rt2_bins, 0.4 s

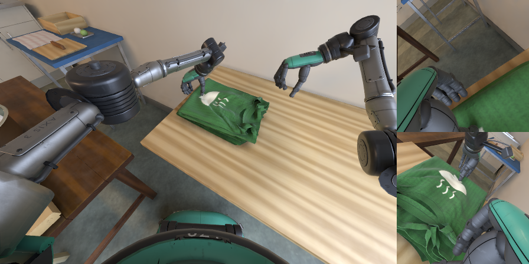R 593 -284 950, -7 17 -98, 32 94 14, 21, tips 35 0 123, 19 30 114, 5 42 119, -13 48 122, -27 50 109. L 667 43 867, 1 -11 -99, -50 -86 9, 46, tips 15 -16 125, 21 -77 126, 4 -78 125, -12 -78 121, -27 -80 109. Base. Head 3 46. Camera 143 4 1264, 58 4 -81, 5 -100 -1

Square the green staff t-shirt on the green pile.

0 128 128 128 128 128 128 199 128 128 128 128 128 128 128 128 128 128 128 128 128 128 128 128 128 125 128 126 128 130 128 128 128 128 128 128 128 128 128 128 128 128 128 128 128 128 128 128 128 128
